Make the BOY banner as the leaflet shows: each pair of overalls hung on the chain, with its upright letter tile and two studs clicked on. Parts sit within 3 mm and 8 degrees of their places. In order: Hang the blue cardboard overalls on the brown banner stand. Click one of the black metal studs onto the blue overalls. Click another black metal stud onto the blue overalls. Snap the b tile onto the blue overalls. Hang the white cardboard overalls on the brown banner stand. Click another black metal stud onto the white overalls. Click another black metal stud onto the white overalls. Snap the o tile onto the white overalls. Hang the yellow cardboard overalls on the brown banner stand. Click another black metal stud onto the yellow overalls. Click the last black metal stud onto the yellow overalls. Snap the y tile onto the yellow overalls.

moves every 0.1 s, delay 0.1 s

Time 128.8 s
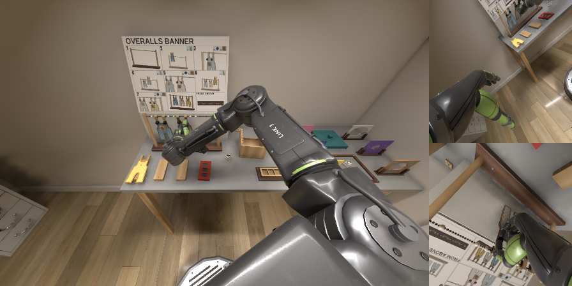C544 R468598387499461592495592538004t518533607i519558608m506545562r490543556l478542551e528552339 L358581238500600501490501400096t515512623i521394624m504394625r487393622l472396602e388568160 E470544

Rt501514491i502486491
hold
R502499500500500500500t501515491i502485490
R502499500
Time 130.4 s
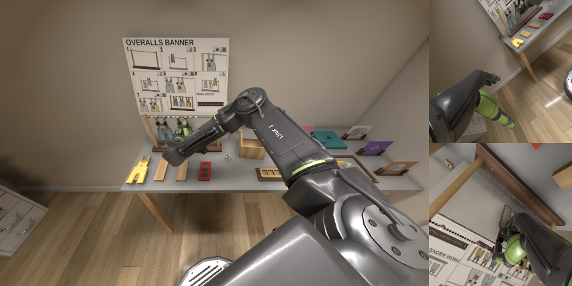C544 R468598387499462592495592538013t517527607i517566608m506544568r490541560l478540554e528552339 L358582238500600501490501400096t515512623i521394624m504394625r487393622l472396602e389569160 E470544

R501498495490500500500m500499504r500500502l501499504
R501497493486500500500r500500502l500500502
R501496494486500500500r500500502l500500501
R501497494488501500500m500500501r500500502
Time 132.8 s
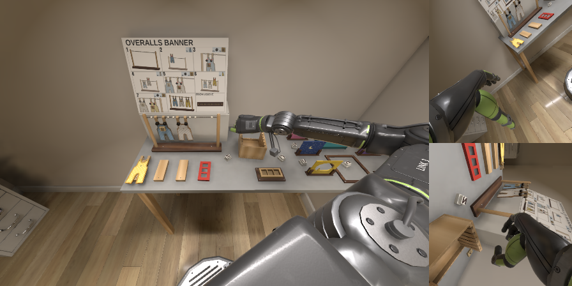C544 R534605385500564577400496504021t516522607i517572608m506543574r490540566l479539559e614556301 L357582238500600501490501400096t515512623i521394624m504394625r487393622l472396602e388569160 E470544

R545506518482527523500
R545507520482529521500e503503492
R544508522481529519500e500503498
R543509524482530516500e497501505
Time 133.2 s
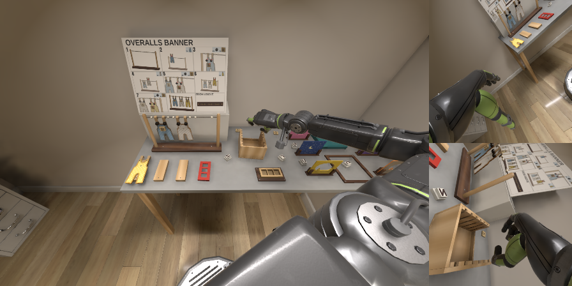C544 R554608392500583555418468548021t516522607i517572608m506543574r490540566l479539559e617556295 L357582238500600501490501400096t515512623i521394624m504394625r487393622l472396602e388569160 E470544

R543510526483531514500e494499511
R543513528482532511500
R542515531482533508500
R541520532483532506500
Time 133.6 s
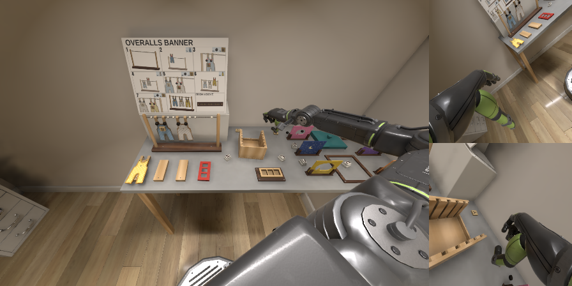C544 R574614402499595530459472587021t516522607i517572608m506543574r490540566l479539559e615556300 L357582238500600501490501400096t515512623i521394624m504394625r487393622l472396602e388569160 E470544

R540526532484531504500
R532534526486527502500e469500539
R521541517489522500500
R511535509494514498500
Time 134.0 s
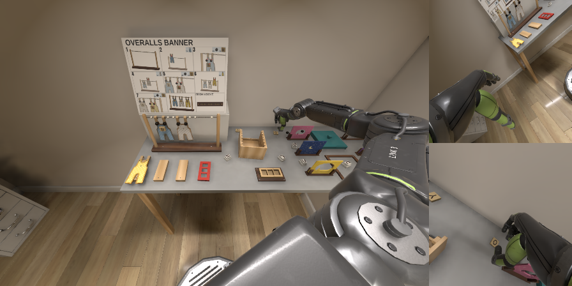C544 R591628415498600504509496600021t516522607i517572608m506543574r490540566l479539559e600557319 L357582238500600501490501400096t515512623i521394624m504394625r487393622l472396602e388569160 E470544

R504528502
R501515500
R500506499
hold
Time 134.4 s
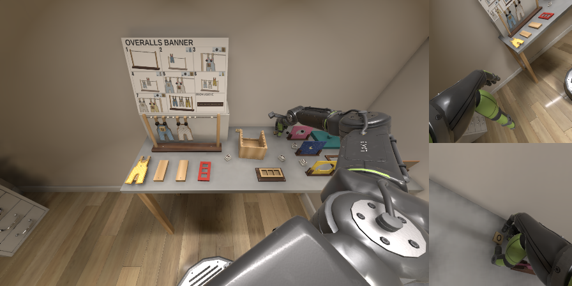C544 R593639416499600500517500599021t516522607i517572608m506543574r490540566l479539559e596560322 L357582238500600501490501400096t515512623i521394624m504394625r487393622l472396602e388569160 E470544

hold
hold
hold
R499499499
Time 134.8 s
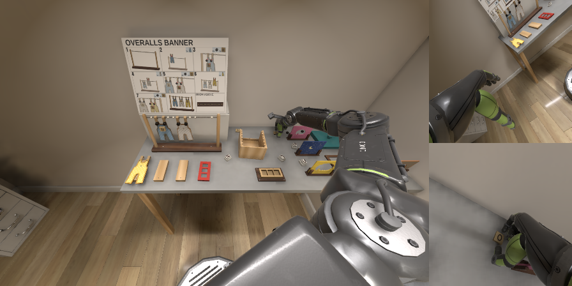C544 R593639416500600500517500599021t516522607i517572608m506543574r490540566l479539559e596560322 L357582238500600501490501400096t515512623i521394624m504394625r487393622l472396602e388569160 E470544

R498498499
hold
hold
hold
R501501501
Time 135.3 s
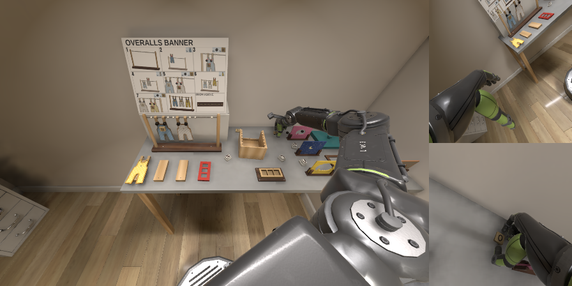C544 R593639416500600500517500599021t516522607i517572608m506543574r490540566l479539559e596560322 L357582238500600501490501400096t515512623i521394624m504394625r487393622l472396602e388569160 E470544

R502504502
R502506503500499500500
R502506503
R502505501500499500500
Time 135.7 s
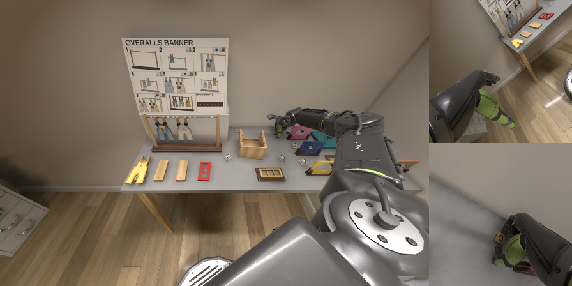C544 R593641417500600500516500599021t516522607i517572608m506543574r490540566l479539559e594561323 L357582238500600501490501400096t515512623i521394624m504394625r487393622l472396602e388569160 E470544

R501502500
hold
R500502499
hold
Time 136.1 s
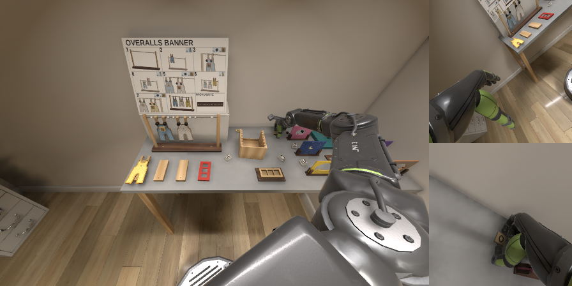C544 R594642418500600500515500599021t516522606i517571607m506543574r490540566l479539559e593563324 L357582238500600501490501400096t515512623i521394624m504394625r487393622l472396602e388569160 E470544

Ri500501501
R500501499
R500499499499500500500
R500498499t501506500i500495501
R500498499t501507500i500498500
Rt501506498i501495498m500500498r500500498l500500499
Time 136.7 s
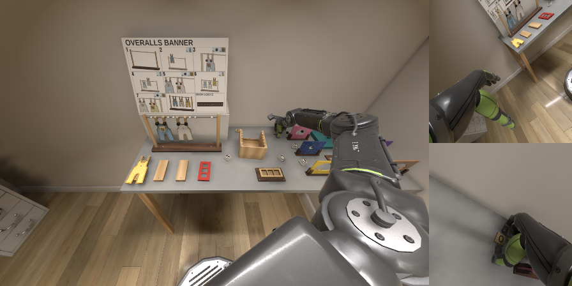C544 R594642417500600499515501599015t517526607i517569608m506543574r490540566l479539559e593562324 L357582238500600501490501400096t515512623i521394624m504394625r487393622l472396602e388569160 E470544

Rt500507497i501492497m500500497r500500497l500500497
Rt500507497i501491497m500500497r500500497l501500497
Rt500507498m500500497r500500497
R500497499t501509497i501492497m500500497r500500497l501501498
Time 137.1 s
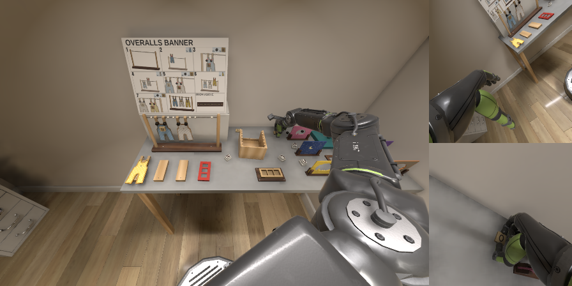C544 R594642417500600499515501599011t517529606i517566607m506543571r490540563l479539557e593562324 L357582238500600501490501400096t515512623i521394624m504394625r487393622l472396602e388569160 E470544

R500489499i501491497m500500497r500500497l500500498
R499478499501499500500t501509496m500500497r500500497l500500498
R494464496504491500500t501509496i502490496m500500497r500500497l500500498
R488454490508483500500
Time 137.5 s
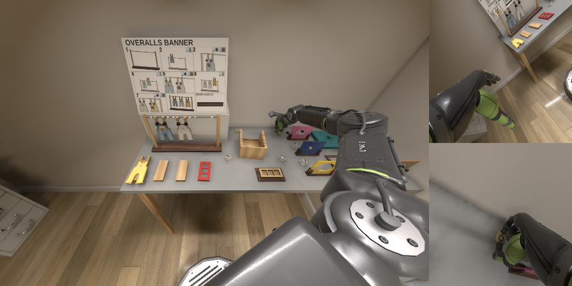C544 R593635417500600501513499599011t518529606i517566607m506544567r491540559l479540554e595560322 L357582238500600501490501400096t515512623i521394624m504394625r487393622l472396602e388569160 E470544

R477455481512476499500m500500497r499501498l500501498
R466461473515471497500
R458470468516469495500
R455477466517467493500m500501499r500502499l500501499
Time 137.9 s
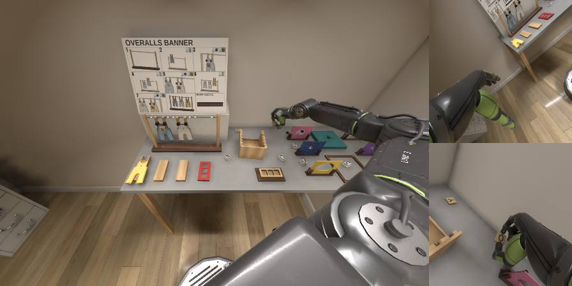C544 R582617410501598520475480595011t518529606i518566607m506544564r490541557l479541552e609556309 L357582238500600501490501400096t515512623i521394624m504394625r487393622l472396602e388569160 E470544

R453483467517466490500
R453488469518467488500e509503482
R453491472518468486500e504503490
R452493474518468483500e500501497
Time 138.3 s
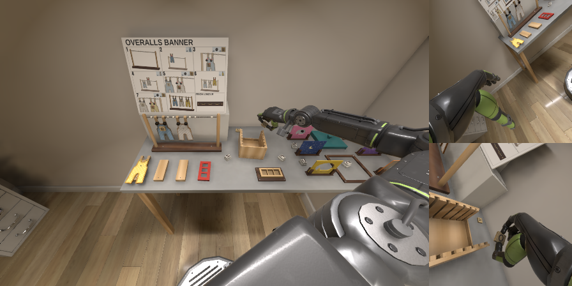C544 R562609397501589546429468563011t518529606i518566607m506545563r490542556l478542551e616555297 L357582238500600501490501400096t515512623i521394624m504394625r487393622l472396602e388568160 E470544

R451494477518470481500e498499503
R450496478518471478500e495500510
R451498480517473476500
R451498480518474474500
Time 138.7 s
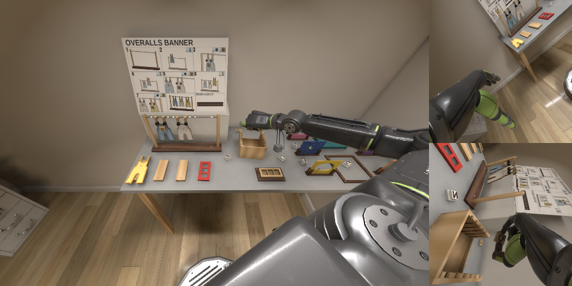C544 R541606388501572570403485517011t518529606i518566607m506545563r490542556l478542551e616556298 L357582238500600501490501400096t515512623i521394624m504394625r487393622l472396602e388569160 E470544

R452499482518476473500
R451500483518478471500
R451501484518481470500e469495540
R451501485518484469500e459494543
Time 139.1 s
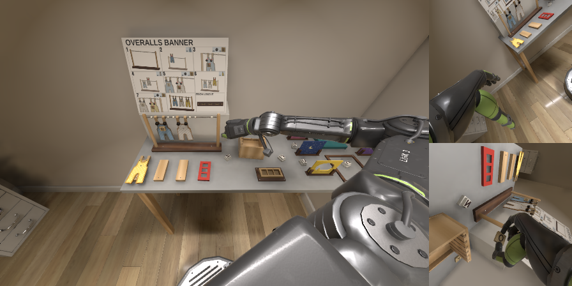C544 R519605381500550587406529483011t518529606i518566607m506545563r490542556l478542551e608555310 L357582238500600501490501400096t515512623i521394624m504394625r487393622l472396602e388569160 E470544

R450501486519486468500e448492546
R449502485518488467500
R449501486518491467500
R447502486518494467500
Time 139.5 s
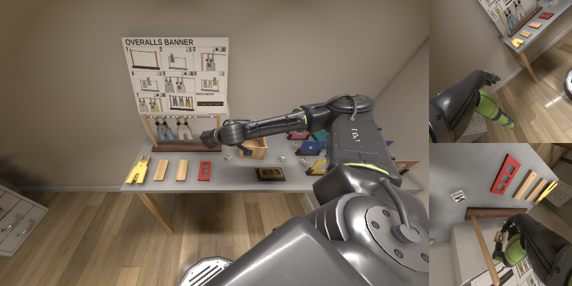C544 R496605375500524597436575482011t518529606i518566607m506545563r490542556l478542551e586552330 L357582238500600501490501400096t515512623i521394624m504394625r487393622l472396602e388569160 E470544

R445503487517496467500e398492524
R445503490516498469500e397495509
R450502501514500473500
R458502511512501477500
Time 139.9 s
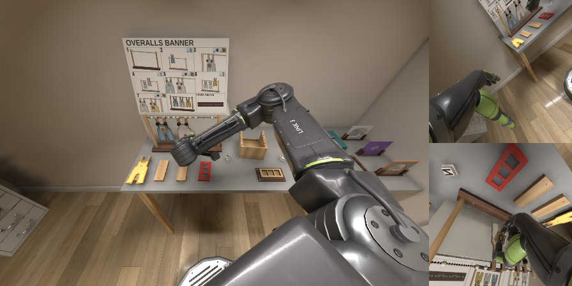C544 R471606371499498600480598502011t518529606i518566607m506545563r490542556l478542551e543550341 L358583238500600501490501400096t515512623i521394624m504394625r487393622l472396602e389569160 E470544

R476500518507501486500
R494500519503500494500
R503500513
hold
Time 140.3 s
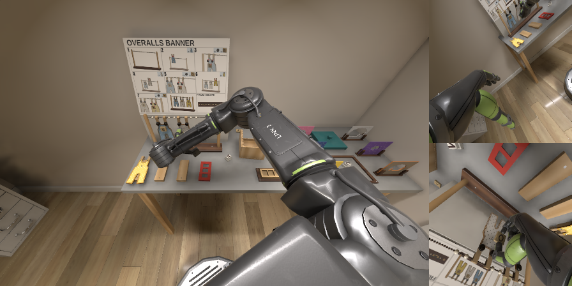C544 R462606378499488599499599512011t518529606i518566607m506545563r490542556l478542551e524552338 L358582238500600501490501400096t515512623i521394624m504394625r487393622l472396602e389569160 E470544

hold
hold
hold
hold
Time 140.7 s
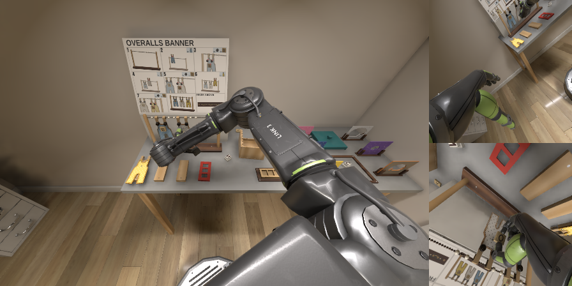C544 R462606378499488599499599512011t518529606i518566607m506545563r490542556l478542551e524552338 L358583238500600501490501400096t515512623i521394624m504394625r487393622l472396602e389569160 E470544

R503499501
hold
R503499500
hold
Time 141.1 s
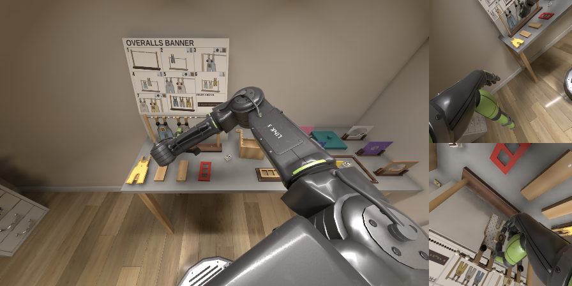C544 R462606379499489599499599511011t518529606i518566607m506545563r490542556l478542551e525552338 L358582238500600501490501400096t515512623i521394624m504394625r487393622l472396602e389569160 E470544

hold
hold
R501500504503500500500
R502500509505500500500
R502499511
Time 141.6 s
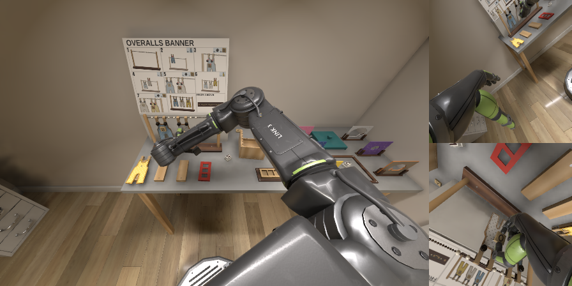C544 R463606379499487599499599513011t518529606i518566607m506545563r490542556l478542551e525552338 L358582238500600501490501400096t515512623i521394624m504394625r487393622l472396602e389569160 E470544

R502498511501500500500
R502498509
R502498507
R501499505
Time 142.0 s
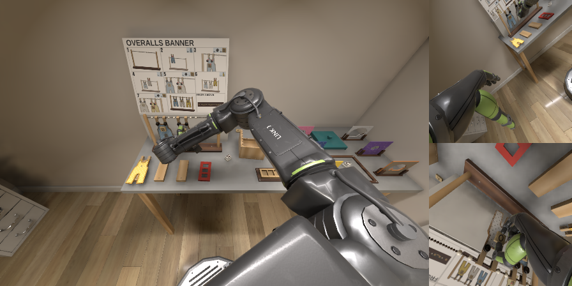C544 R463606384499484599499599516011t518529606i518566607m506545563r490542556l478542551e525552338 L358582238500600501490501400096t515512623i521394624m504394625r487393622l472396602e389569160 E470544

R501499505501500500500
R500500505504500500500
R501500506507500501500
R501500507510500501500
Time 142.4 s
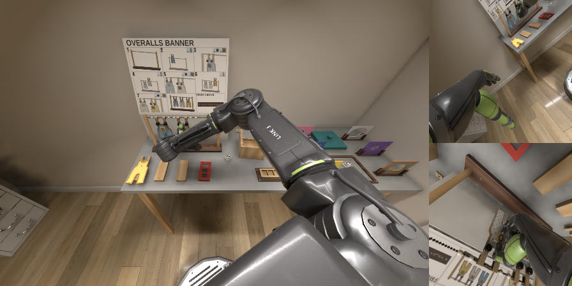C544 R463606387500481598499598519011t518529606i518566607m506545563r490542556l478542551e524553338 L358582238500600501490501400096t515512623i521394624m504394625r487393622l472396602e389569160 E470544

R501500507511500500500
R501500506510500500500
R501499505509499500500
R501499504e500509500
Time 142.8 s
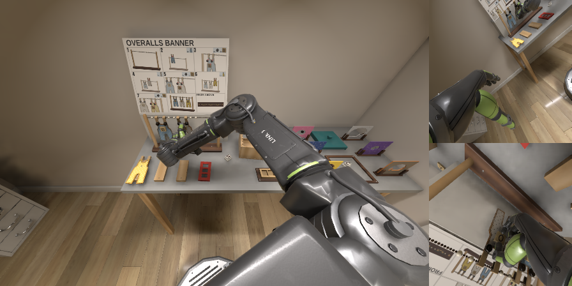C544 R463605390500465594499594535011t518529606i518566607m506545563r490542556l478542551e521557337 L358583238500600501490501400096t515512623i521394624m504394625r487393622l472396602e389569160 E470544

R501498503502500500500e501507500
Re501505500
hold
hold
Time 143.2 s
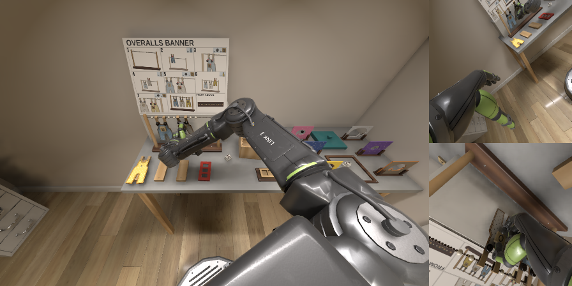C544 R462605391500461592499592538011t518529606i518565607m506545563r490542556l478542551e522559337 L358582238500600501490501401096t515512623i521394624m504394625r487393622l472396602e389569160 E470544

hold
hold
hold
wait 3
R502497502500501499500t501513495i502487493r500501500
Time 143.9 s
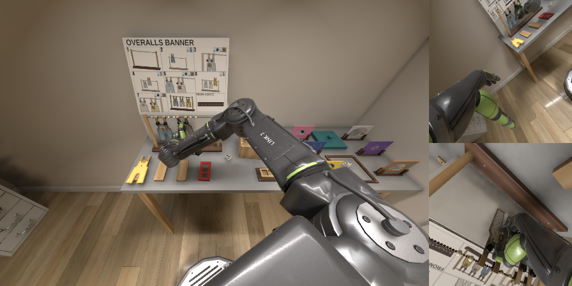C544 R463605391499462592499592538011t518529606i518565607m506545563r490542556l478542551e522559337 L358582238500600501490501400096t515512623i521394624m504394625r487393622l472396602e389569160 E470544

R502497503500501498500t501514495
R501496505
R501495507i503486493
R501495509
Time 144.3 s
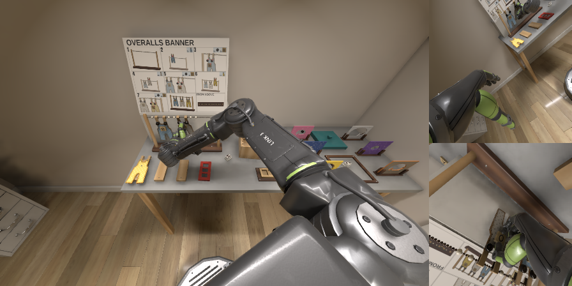C544 R463605392499462592501592538011t518529606i518566607m506545563r490543556l478542551e522559337 L358582239500600501490501400096t515512623i521394624m504394625r487393622l472396602e389569160 E470544

R502494511
R502494511
hold
R502496506
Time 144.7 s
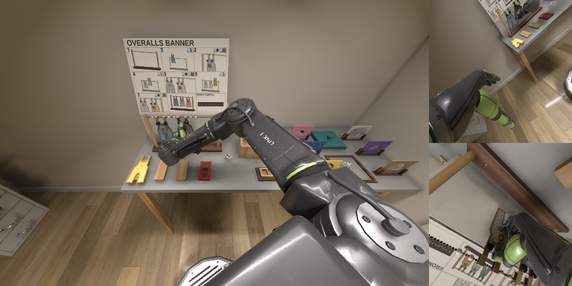C544 R462604393499462593501593538011t519529605i519566606m506545563r490543556l478542551e522559338 L358582239500600501490501400096t515512623i521394624m504394625r487393622l472396602e389569161 E470544

R502498500
R502499496
R502500494t500514494
R502500494
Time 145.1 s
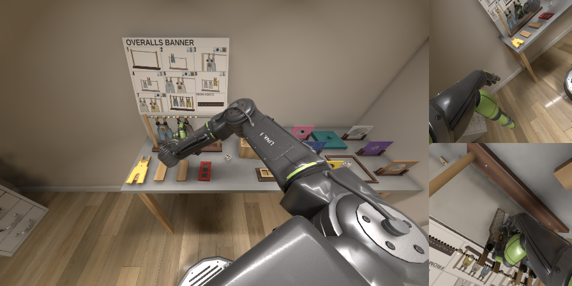C544 R463605391500462592501592538011t519529606i519565607m506545563r490543556l478542551e522559337 L358582239500600501490501400096t515512623i521394624m504394625r487393622l472396602e389569160 E470544

R501500496
hold
hold
hold
hold
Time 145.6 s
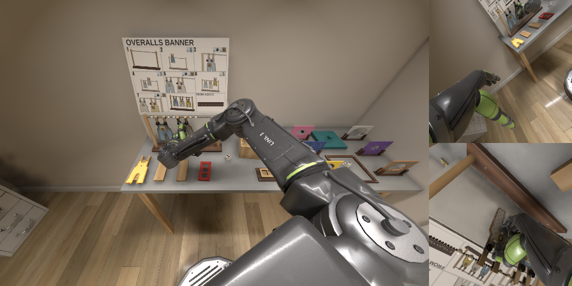C544 R463605390500462592501592538011t519529607i519565607m506545563r490543556l478542551e522559337 L358582238500600501490501400096t515512623i521394624m504394625r487393622l472396602e389569160 E470544

hold
R501500498
hold
hold
R501499499
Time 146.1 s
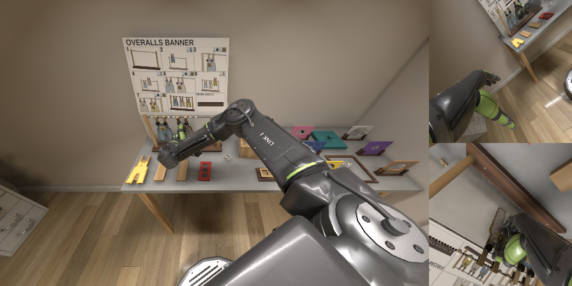C544 R463605390500462592501592538011t519529607i519565607m506545563r490543556l478542551e522560337 L358582238500600501490501400096t515512623i521394624m504394625r487393622l472396602e389569160 E470544

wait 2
R501498500
R502497500
R503497499
R504499500t500515492i501487494
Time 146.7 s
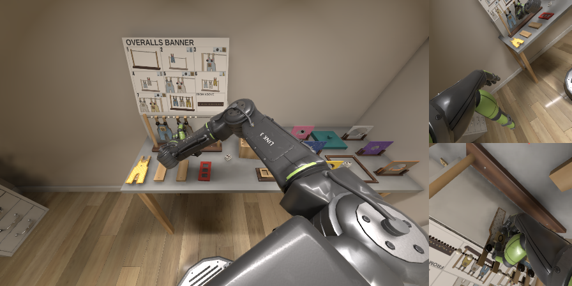C544 R463605390500462592501592538011t519529607i519565607m506545563r490543556l478542551e522559337 L358582238500600501490501400096t515512623i521394624m504394625r487393622l472396602e389569160 E470544

R503500500
R502500500
hold
hold
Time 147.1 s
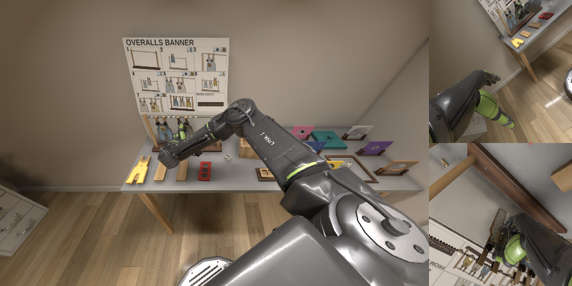C544 R463605390500462592501592538011t518529607i517565607m506545563r490543556l478542551e522559337 L358582238500600501490501400096t515512623i521394624m504394625r487393622l472396602e389569160 E470544

Rt501512495i502490496
Rt500504499i501496499
Rt500499500i500501500
Rt499496500i499503500
Rt499495501i499504500
Rt500497500
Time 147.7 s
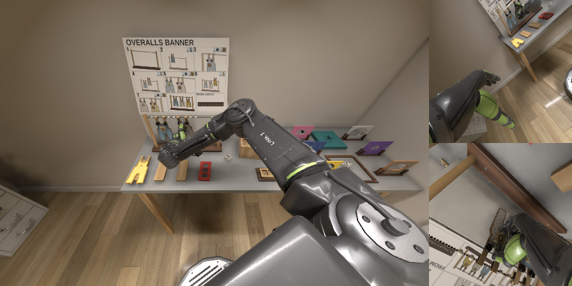C544 R463605390500462592501592538013t518527607i517567608m506545563r490543556l478542551e522559337 L358582238500600501490501400096t515512623i521394624m504394625r487393622l472396602e389569160 E470544

Rm500500502r500499501l500499501
Rt500499499r500499502
R502499499499500500500l500500501
R502499497496500500500
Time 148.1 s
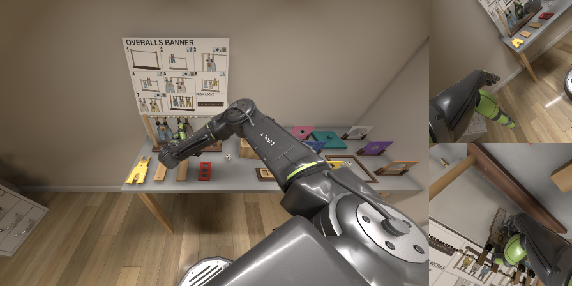C544 R463605390500462592501592538018t518524607i517570608m506545565r490542558l478541552e522559337 L358582238500600501490501400096t515512623i521394624m504394625r487393622l472396602e389569160 E470544

R501499495493500500500m500499501l501500501
R501498494491500500500
R501497493490500500500
R502497493490500500500r500500501
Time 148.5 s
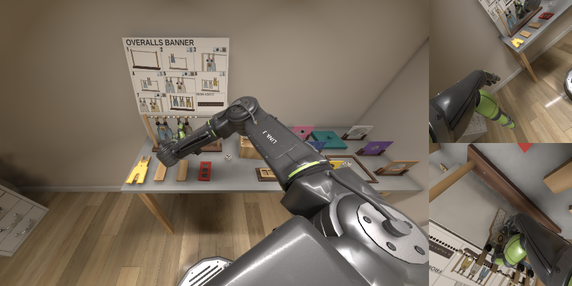C544 R463605388499471596501596529018t518524606i517570608m506544566r490542558l478541553e524558338 L358582238500600501490501400096t515512623i521394624m504394625r487393622l472396602e389569160 E470544

R502498493490501500500m500500502r500500502l500499501
R502498492491501500500t499500500m500500504r500498503l500499502
R501498490494500500500m500500506r500498503
R501499488m500500505r500498503l500500502
